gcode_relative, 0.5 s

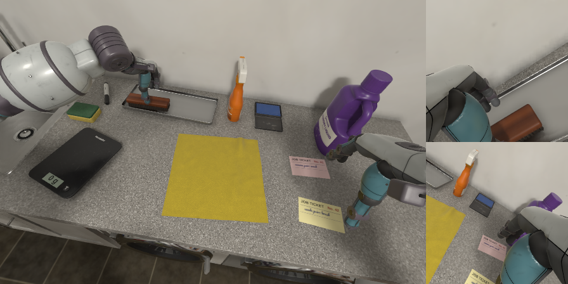R 576 -492 1131, 0 0 -100, 100 0 0, 119, tips 21 -14 152, 30 130 154, 6 130 155. L 916 69 983, 1 0 -100, -100 -4 -1, 66, tips 21 -16 153, 30 -102 155, 6 -102 155. Base. Camera 354 -244 1473, 61 6 -79, 18 -98 7

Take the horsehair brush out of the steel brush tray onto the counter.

T2 G91 G1 X-2.0 Y9.0 Z-27.0 A0.0 B0.0 C0.0 S40.6
T2 M100 (thumb) 0.0 -15.9 0.1
T2 M100 (index) 0.0 15.4 0.0
T2 M100 (middle) 0.1 13.9 0.1
